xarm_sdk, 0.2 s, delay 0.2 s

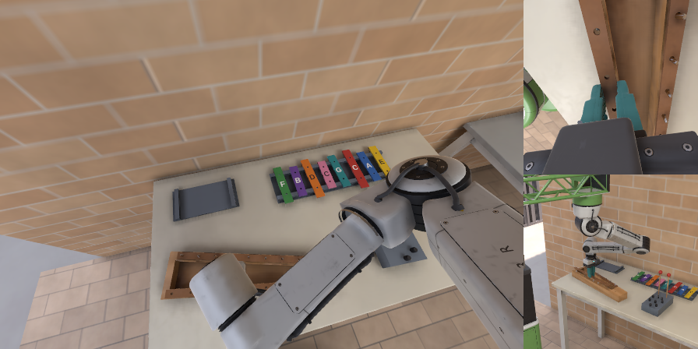R 511 256 864, 0 0 -100, 99 11 0, 17. Base. Camera 509 198 1422, 51 3 -86, 5 -100 0
arm.set_servo_cartesian([511.0, 255.9, 864.5, -179.8, -0.1, 96.1])
arm.set_gripper_position(151)
base.move(0.0, 0.0, 0.0)

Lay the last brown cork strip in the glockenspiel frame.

arm.set_servo_cartesian([510.1, 255.9, 845.3, -179.7, -0.1, 96.2])
arm.set_gripper_position(0)
